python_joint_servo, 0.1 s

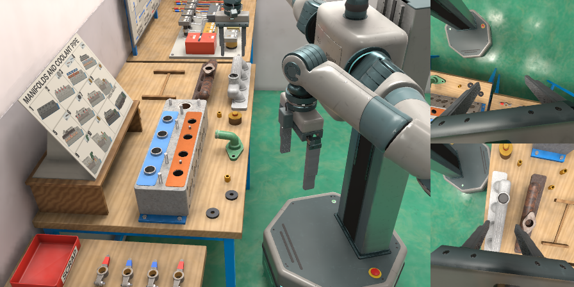R joints 108 100 -95 138 -83 100 -35, 312 -484 163, 1 0 -100, 96 -28 1, 72. L joints 128 79 -97 134 -63 107 -118, 353 400 290, 0 0 -100, -7 100 0, 128. Torso joints 616. Base. Camera 660 1167 970, -12 -79 -60, -98 18 -4
right.servo_j([1.879, 1.742, -1.657, 2.407, -1.445, 1.746, -0.604])
right.gripper.move(0.072)
left.servo_j([2.235, 1.386, -1.686, 2.337, -1.099, 1.866, -2.057])
left.gripper.move(0.128)
torso.move(0.616)
base.move(0.000, 0.000, 0.000)

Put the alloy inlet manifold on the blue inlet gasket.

right.servo_j([1.832, 1.780, -1.708, 2.412, -1.523, 1.690, -0.644])
left.servo_j([2.236, 1.384, -1.686, 2.336, -1.098, 1.868, -2.057])
